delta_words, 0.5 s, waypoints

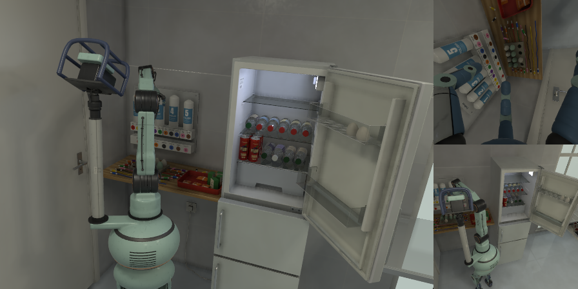R -338 404 1871, 9 85 52, -87 32 -37, 100, tips 0 -54 147, 97 56 127, -7 4 147. Base. Camera 925, 2 31 95, 100 -7 0

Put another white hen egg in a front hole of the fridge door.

R left 61 down 156 away 90 tipnear 6 ccw 2 tipleft 1 open 1t500500500i501500499m500500500 B500500500
